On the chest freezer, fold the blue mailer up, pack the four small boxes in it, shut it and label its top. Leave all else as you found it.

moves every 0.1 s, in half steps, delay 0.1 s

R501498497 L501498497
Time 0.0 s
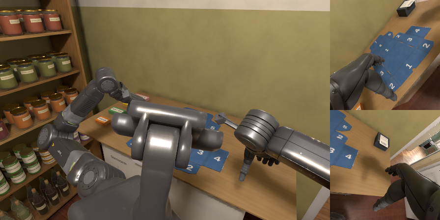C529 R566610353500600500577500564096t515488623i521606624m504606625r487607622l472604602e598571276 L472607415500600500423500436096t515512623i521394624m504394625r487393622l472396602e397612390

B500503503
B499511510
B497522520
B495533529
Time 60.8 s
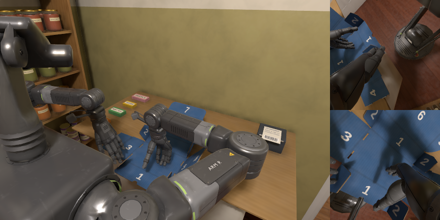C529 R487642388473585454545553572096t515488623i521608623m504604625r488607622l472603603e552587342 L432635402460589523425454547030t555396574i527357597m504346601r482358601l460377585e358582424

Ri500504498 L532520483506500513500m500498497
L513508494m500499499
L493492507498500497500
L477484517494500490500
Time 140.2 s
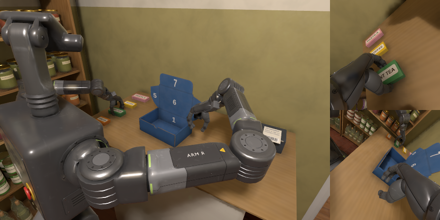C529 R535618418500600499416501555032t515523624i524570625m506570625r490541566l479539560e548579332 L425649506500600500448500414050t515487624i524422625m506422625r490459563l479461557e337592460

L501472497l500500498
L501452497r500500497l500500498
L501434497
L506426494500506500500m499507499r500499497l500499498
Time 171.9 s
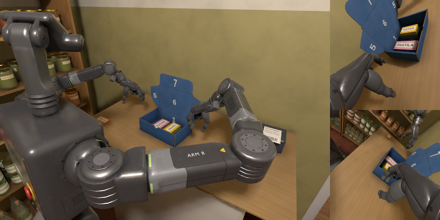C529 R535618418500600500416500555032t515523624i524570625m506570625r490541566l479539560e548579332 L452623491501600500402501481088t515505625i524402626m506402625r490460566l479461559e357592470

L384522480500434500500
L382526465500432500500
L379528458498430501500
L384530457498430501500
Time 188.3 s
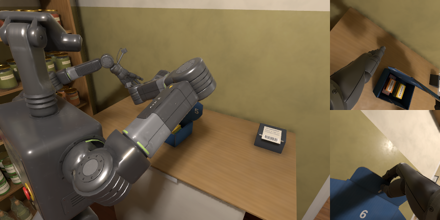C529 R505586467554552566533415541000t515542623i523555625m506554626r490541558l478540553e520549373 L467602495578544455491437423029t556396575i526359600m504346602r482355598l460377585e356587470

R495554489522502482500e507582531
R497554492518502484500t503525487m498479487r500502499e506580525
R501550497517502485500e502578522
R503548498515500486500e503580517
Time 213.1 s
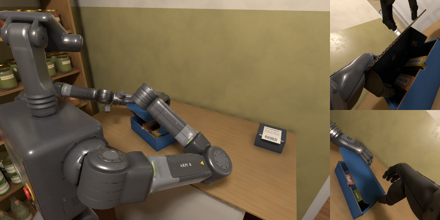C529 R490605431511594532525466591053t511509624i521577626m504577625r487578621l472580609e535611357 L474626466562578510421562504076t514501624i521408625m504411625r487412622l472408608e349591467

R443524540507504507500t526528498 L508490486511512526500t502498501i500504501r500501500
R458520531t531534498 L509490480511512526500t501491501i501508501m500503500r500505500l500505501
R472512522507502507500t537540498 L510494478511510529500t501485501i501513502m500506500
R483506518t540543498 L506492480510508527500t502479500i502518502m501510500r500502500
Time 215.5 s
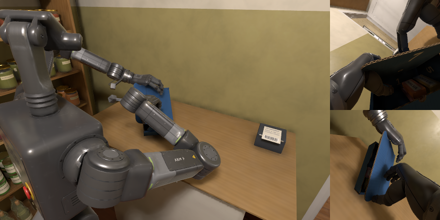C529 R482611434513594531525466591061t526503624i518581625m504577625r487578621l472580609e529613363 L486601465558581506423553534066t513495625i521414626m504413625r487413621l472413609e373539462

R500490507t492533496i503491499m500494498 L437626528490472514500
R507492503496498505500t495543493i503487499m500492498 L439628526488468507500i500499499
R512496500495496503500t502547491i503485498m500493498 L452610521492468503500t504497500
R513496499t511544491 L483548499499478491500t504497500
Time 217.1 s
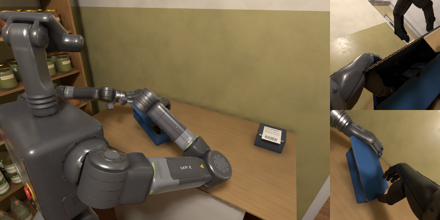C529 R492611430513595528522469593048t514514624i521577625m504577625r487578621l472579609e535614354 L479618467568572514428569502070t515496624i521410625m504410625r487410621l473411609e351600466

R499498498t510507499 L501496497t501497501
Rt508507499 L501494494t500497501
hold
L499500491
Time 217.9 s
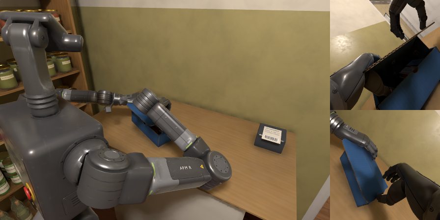C529 R492611430513594530523468592050t514512624i521577625m504577625r487578621l472579609e535614353 L475624465568573513427568499070t514495625i521410625m504410625r487410621l473411609e348602464

R526508489500496500500t509512499 L509508480497480483500
R528510485t509512499 L511504484497478480500t502497501
R527510486499496498500t508510500 L508502486496478482500t502497500
R527508486 L504500488497478483500t502497500
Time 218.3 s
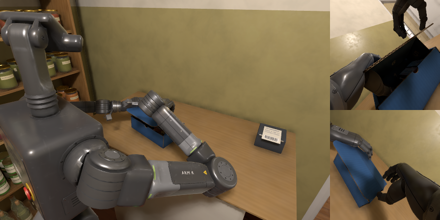C529 R497612428513594530521467592043t517519624i521577625m504577625r487578621l472579609e537615348 L476626462574565518436576489071t514496625i521410625m504410625r487410621l473411609e347617458

R529506482t504505500 L503498493498484489500
R532506475498498501500t501502500 L502498496
R534504472t499498500
R536500471t495494500
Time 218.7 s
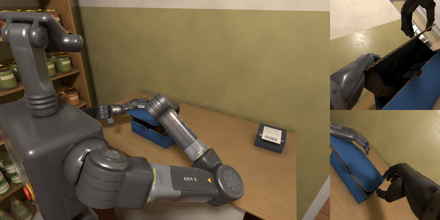C529 R503613424513595530520468593037t522525624i521577625m504577625r487578621l472579609e540615340 L476626462576561523442579482072t517497624i521410625m504410625r487410621l473411609e348628452

R541498467t494493500 Lt499495501
R548496463
R550494459t497497500 Lt498494501
R547494461 Lt498494500
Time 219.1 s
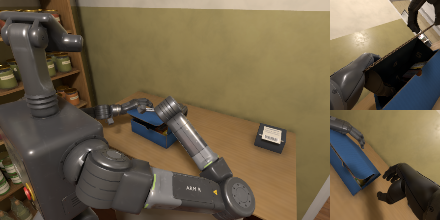C529 R511613418513595530519468593044t516518624i521577625m504577625r487578621l472579609e542614329 L476626462576561523442579482072t517498625i521410625m504410625r487410621l473411609e348628452

R531496474
R514498489 Lt498494500
Lt498494500
hold
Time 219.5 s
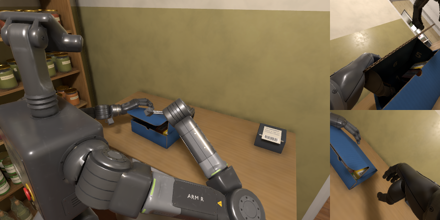C529 R516612414513595530519468593045t515517624i521577625m504577625r487578621l472579609e544613319 L476626462576561523442579482071t516497624i521410625m504410625r487410621l473411609e348628452

Lt498494500
hold
L500496500
L500486507500500504500t497494500
L500476514499500510500
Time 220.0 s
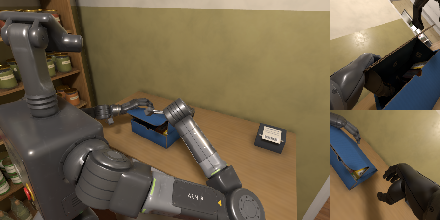C529 R516612414513595530519468593045t515517624i521577625m504577625r487578621l472579609e544613319 L476626462576561523441579482071t516496624i521410625m504410625r487410621l473410609e348628452

L498468523498500515500
L496472524494498518500
L496472524494498518500
L496474524496500519500t501497501
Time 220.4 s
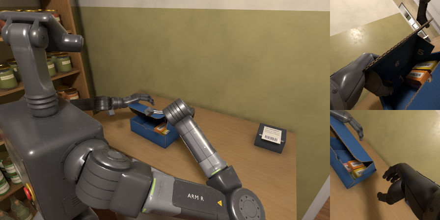C529 R516612414513595530519468593045t515517624i521577625m504577625r487578621l472579609e544613320 L476622466568570522433572479068t512494624i521410625m504410625r487410621l473410609e349617459

L494474525494500520500t502498501
L492476529494500520500
L492478529493500519500t503499501
L491478531494500518500
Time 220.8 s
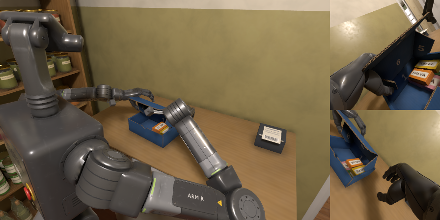C529 R516612414513595530519468593045t515517624i521577625m504577625r487578621l472579609e544613320 L475618471558579519424561476069t513495625i521410625m504410625r487410621l473410609e350606464

L489480531494500518500t503498500
L484480531494500518500
L480484532494500518500
L477486531496500517500
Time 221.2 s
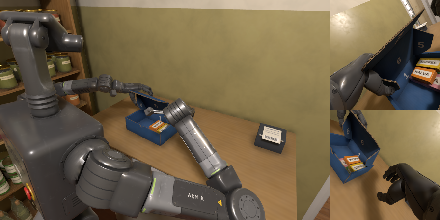C529 R516612414513595530519468593045t515517624i521577625m504577625r487578621l472579609e544613320 L472615478548587515417550474070t515496625i521410625m504410625r487410621l473410609e351598467

L472490531497500514500t501498500
L469492529496500512500
L467496526496500509500
L464496525496500509500
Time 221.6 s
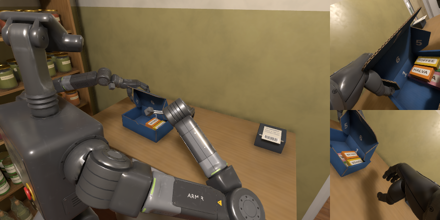C529 R516612414513595530519468593045t515517624i521577625m504577625r487578621l472579609e544613320 L466614484539591513413541472070t515496624i521410625m504410625r487410621l473410609e349594467

L463496523498500508500
L463496523498498508500t501498500
L475498513
L490498504499500503500
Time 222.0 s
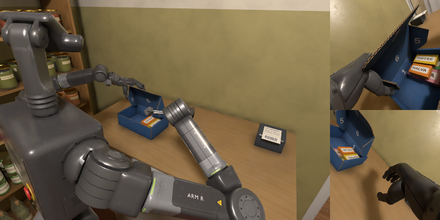C529 R516612414513595529519468593045t515517624i521577625m504577625r487578621l472579609e544613319 L459614489534593511411536471070t515496624i521410625m504410625r487410621l473410609e345591465

hold
L502496499
Lt501499501
hold
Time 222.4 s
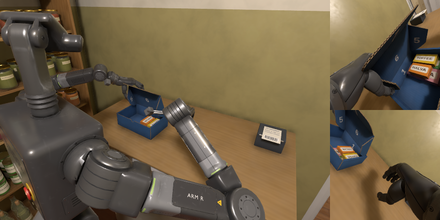C529 R516612414513595529519468593045t515517624i521577625m504577625r487578621l472579609e544613319 L458614489534594511411535472070t515496624i521410625m504410625r487410621l473410609e345591465

R494500501500494496500t500504500i500495500m500495500r500495500l500495500
R482506509499482487500t500508499i500496499m500498499
R468512520498466478500t500502500i500498500m500499500r500499500l500498500
R454518531496450467500t500503500i500498500m500499500r500498500l500499500 Lt501497500
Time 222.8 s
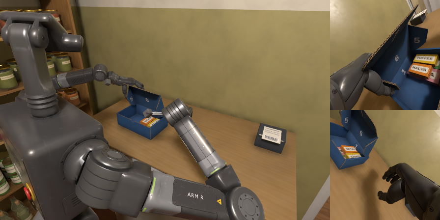C529 R514613416516594530510468594036t515522624i521573625m504574625r487573621l472575609e544613320 L458614489533594511411535471071t515497625i521410625m504410625r487410621l473410609e345591465

R445522537496442460500t501512498i500493499m500496500r500499500
R440524540495436458500t500499500i501500500m500501500
R442524539495436458500t500507499i500496500m500498500
R442524539495436458500t499493502i500503501m500500501
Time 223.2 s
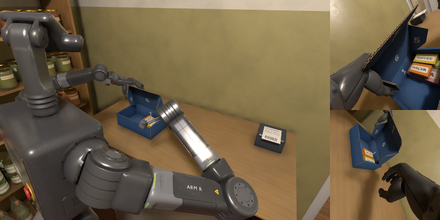C529 R504618423528589535466475591030t516527623i521570625m504573625r487573621l472575609e543613327 L458614489533594511411535471071t515496625i521410625m504410625r487410621l473410609e345591465

R442524536495436458500
R443522538496438460500t500494501
R447524540497444464500 Lt501497500
R452524544497456473500e488486560
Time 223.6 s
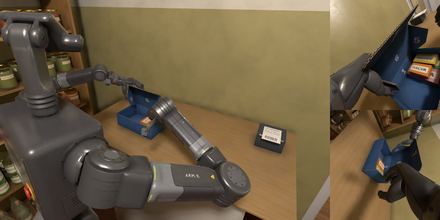C529 R493622432535582545427493568035t515522625i521571626m504572626r487573621l472575609e542610338 L458614489533594511411535471071t515496625i521410625m504410625r487410621l473410609e345591465

R457526548498472482500 Le497494499
R465526553
R476528548502496499500
R496532538
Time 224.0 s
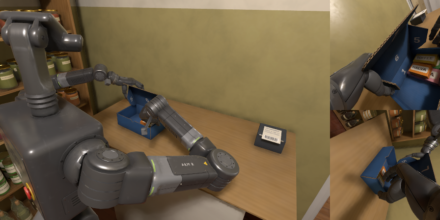C529 R485628442536579550416503555036t515521625i521572626m504572626r487573621l472575609e539609350 L458614490533594511411535471071t515496624i521410625m504410625r487410621l473410609e345590465

R507528522
R505514508
hold
hold
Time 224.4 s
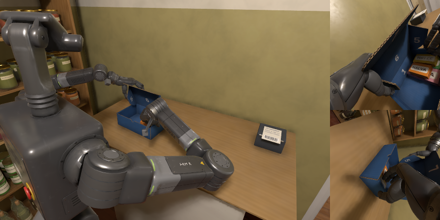C529 R485632447535579551416502554036t515521625i521572626m504572626r487573621l472575609e536612352 L458614489533594511411535471071t515496624i521410625m504410625r487410621l473410609e345590465

R501498497 Lt502498500
R502500499t500504500i500497500m500496500r500498500l500497500
R507508503t500506500i500495500m500494500r500495500l500495500
R510518508i500494500m500494500l500495500
R510524513t500505500i500494500m500494500r500495500l500495500
R510524513t500505500i500494500m500494500r500495500l500495500
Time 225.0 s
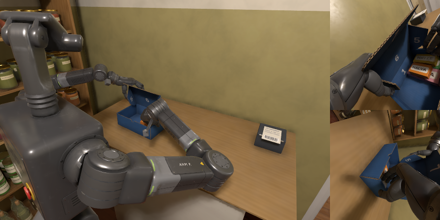C529 R486634448535579551416502554026t515526625i521567626m504567626r487569621l472570609e536613352 L458614489533594511411535471071t515496624i521410625m504410625r487410621l473410609e345590465

R507514507t500505500i500494500m500494500r500495500l500495500
Rt500504500i500494500m500494499r500495500l500495500
R503504498499500498500t500505500i500495500m500494499r500495500l500495500
Rt499503500i500494500m500494500r500495500l500495500
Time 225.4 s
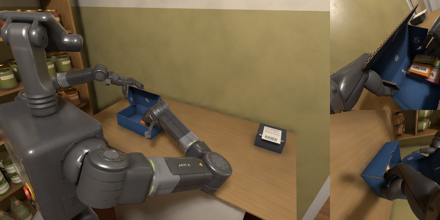C529 R487637450535579551416502554014t516531625i521561626m504560626r487563621l472565609e536614352 L458614489533594511411535471071t515496624i521410625m504410625r487410621l473410609e345590465

Rt499500500i500493500m500495500r500495500l501495500
Ri501493499m500495500r500495500l501494500
Rt500506498i500496498m500499499r500493500l500492500
Rt501519494i500492496m500497498r500493500 Lt501498501
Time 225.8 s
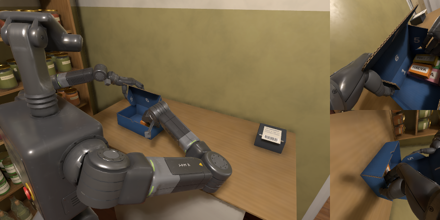C529 R487637450535578551416502554008t515531625i521555626m504554626r487557622l473558609e536614352 L458614489533594511411535471071t515496624i521410625m504410625r487410621l473410609e345590465

R504504495t503531488i499487494m500494496
Rt504535484i499484492m500492495
Ri499483492m501491495r501495498
Rm501490495r501494497l501499500
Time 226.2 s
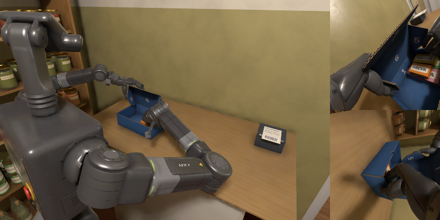C529 R488637450535579551416502554004t515536624i520554625m503554625r487552622l472552609e536614352 L458614489533594511411535472071t515496625i521410625m504410625r487410621l473410609e345590465

hold
Lt501504500i500494500m500494500r500494500l500493497
Lt501511500i500489501m500488500r500490500l500490496
Lt502517498i500488500m500484500r500488500l499486494
Lt502515496
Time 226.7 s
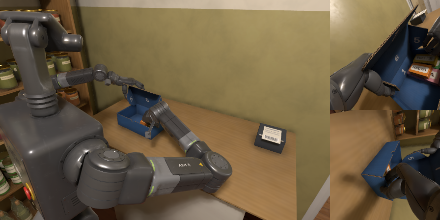C529 R488637450535578551416502554004t515536624i519554625m504554625r487551622l473551609e536614352 L458614489533594511411535471082t514502625i521404626m504405626r487405622l473406607e345590465

Lt503508497i500495499r500494500
Lr500495500
Lt502500500
hold
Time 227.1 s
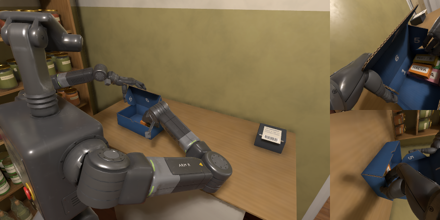C529 R488637450535578551416503554004t515536624i519554625m504554625r487551622l473551609e536614352 L458614489534594511411535472096t516517621i521396625m504394626r487395622l472396602e345590465

Lt501497500
Lt501497500
Lt500495501
Lt500495502
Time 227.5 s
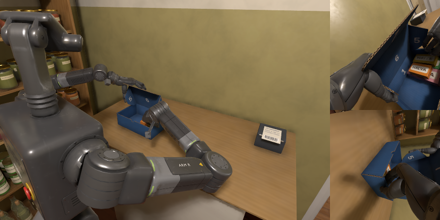C529 R488637450535578551416503554004t515536624i519554625m504554625r487551622l473551609e536614352 L458614489534594511411535471096t517514621i521394624m504394626r487393622l472396602e345590465

Lt501495502
Lt503496501
hold
hold
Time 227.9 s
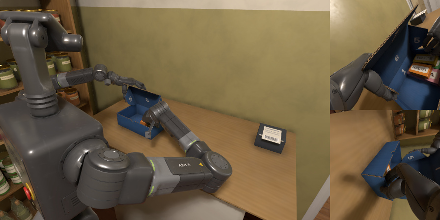C529 R488637450535578551416503554004t515536624i519554625m504554625r487551622l473551609e536614352 L458614489533594511411535472096t516510623i521394624m504394626r487393622l472396602e345590465

hold
hold
hold
hold
hold
hold
hold
Lt501499500
Rt504532485i500484493r502494497
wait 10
Lt501499500
hold
hold
hold
hold
Lt500499501
hold
hold
